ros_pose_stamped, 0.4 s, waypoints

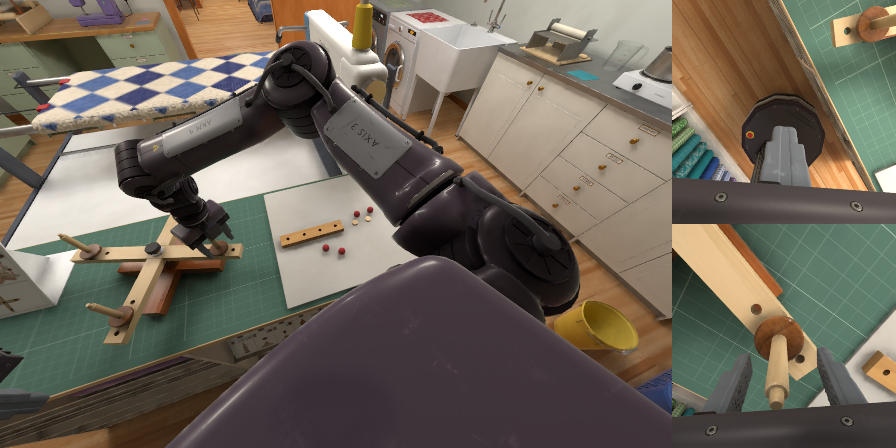R 548 -36 133, 0 -1 -100, 25 -97 1, 59. L 385 267 262, 0 0 -100, 50 -86 0, 0. Base. Head -44 54. Camera 110 -48 656, 42 -41 -81, -69 -72 0
right_pose: {position: {x: 0.5479, y: -0.0356, z: 0.1332}, orientation: {x: 0.992, y: 0.125, z: -0.003, w: 0.005}}
right_gripper: {position: 0.0586}
left_pose: {position: {x: 0.3848, y: 0.2667, z: 0.2623}, orientation: {x: 0.965, y: 0.261, z: 0.001, w: 0.001}}
left_gripper: {position: 0.0000}
base: {forward: 0.0000, left: 0.0000, turn_left: 0.000}
head: {pan: -0.764, tilt: 0.943}

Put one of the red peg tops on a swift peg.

right_pose: {position: {x: 0.4344, y: -0.1200, z: 0.1213}, orientation: {x: 0.992, y: 0.126, z: -0.003, w: 0.003}}
right_gripper: {position: 0.0458}
left_pose: {position: {x: 0.3843, y: 0.2658, z: 0.2628}, orientation: {x: 0.965, y: 0.261, z: 0.001, w: 0.000}}
